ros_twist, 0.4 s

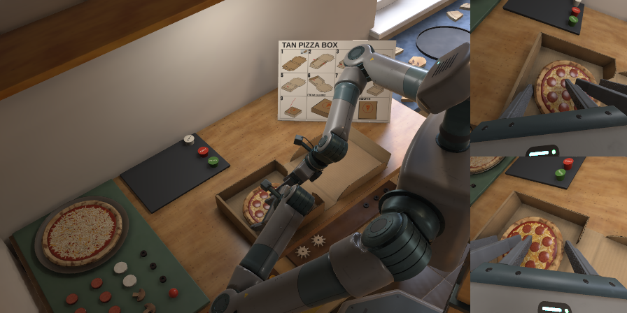R 522 -73 40, 57 22 -79, 4 -97 -24, 86. L 517 55 40, 58 -17 -80, 4 -97 24, 86. Base. Camera -31 844 1279, 44 -55 -71, -83 -55 -9

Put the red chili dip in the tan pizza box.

right_twist: {linear: {x: 0.027, y: -0.008, z: 0.132}, angular: {x: 0.00, y: 0.02, z: 0.00}}
right_gripper: {position: 0.082}
left_twist: {linear: {x: 0.017, y: -0.005, z: 0.134}, angular: {x: 0.00, y: 0.00, z: -0.02}}
left_gripper: {position: 0.083}
cmd_vel: {linear: {x: 0.000, y: 0.000}, angular: {z: 0.000}}
